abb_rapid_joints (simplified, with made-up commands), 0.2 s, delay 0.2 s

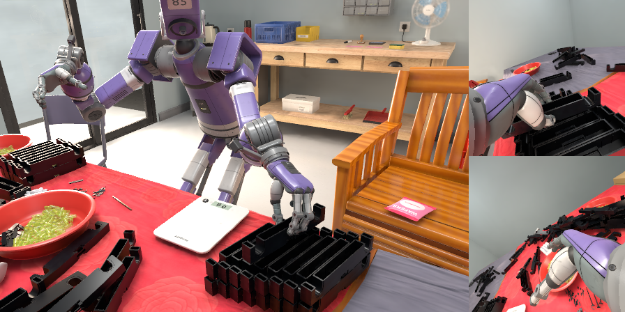R joints 76 39 -12 126 -123 74 -88, 552 -103 323, 24 89 -38, 95 -29 -9, 96, tips 15 -12 123, 21 106 124, 4 106 125, -13 107 122. L joints 68 30 25 81 -10 -74 45, 581 616 121, 38 12 -92, -23 -95 -22, 20, tips 15 -27 124, 24 -62 125, 6 -62 125, -10 -42 56. Torso joints 303. Camera 1169 872 557, -77 -50 -40, -53 85 -3
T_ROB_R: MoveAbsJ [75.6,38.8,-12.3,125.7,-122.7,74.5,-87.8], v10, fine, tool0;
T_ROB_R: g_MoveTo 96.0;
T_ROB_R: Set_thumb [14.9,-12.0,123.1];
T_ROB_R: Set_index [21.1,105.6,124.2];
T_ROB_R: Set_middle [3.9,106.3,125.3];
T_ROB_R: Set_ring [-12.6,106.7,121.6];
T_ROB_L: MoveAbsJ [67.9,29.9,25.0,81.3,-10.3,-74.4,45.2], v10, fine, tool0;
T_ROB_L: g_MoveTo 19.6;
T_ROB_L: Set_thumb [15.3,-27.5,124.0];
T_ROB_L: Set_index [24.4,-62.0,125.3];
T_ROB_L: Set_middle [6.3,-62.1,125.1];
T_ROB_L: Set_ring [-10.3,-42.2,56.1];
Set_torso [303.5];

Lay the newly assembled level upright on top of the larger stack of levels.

T_ROB_L: MoveAbsJ [67.5,29.7,25.1,81.2,-10.4,-73.8,45.3], v20, fine, tool0;
T_ROB_L: g_MoveTo 5.1;
T_ROB_L: Set_thumb [17.2,-44.3,119.1];
T_ROB_L: Set_index [22.9,-53.6,122.5];
T_ROB_L: Set_middle [5.9,-55.5,122.1];
T_ROB_L: Set_ring [-10.3,-41.8,56.8];
